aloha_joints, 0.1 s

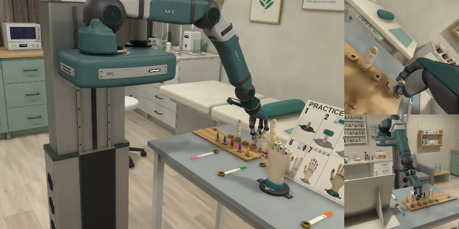R joints -89 82 65 -5 0, 60 676 74, 0 0 -100, 2 100 0, 12, tips 15 33 125, 21 59 126, 4 60 125. Torso joints 870. Base. Camera 960 -390 587, -78 54 -31, 56 83 5
[-1.549, 1.435, 1.143, -0.081, -0.001, 0.12, 0.015, 0.033, 0.125, 0.021, 0.059, 0.126, 0.004, 0.060, 0.125, 0.870, 0.000, 0.000, 0.000]

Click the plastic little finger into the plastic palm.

[-1.549, 1.419, 1.158, -0.081, -0.001, 0.00, 0.015, 0.039, 0.123, 0.021, 0.055, 0.124, 0.004, 0.061, 0.126, 0.870, 0.000, 0.000, 0.000]
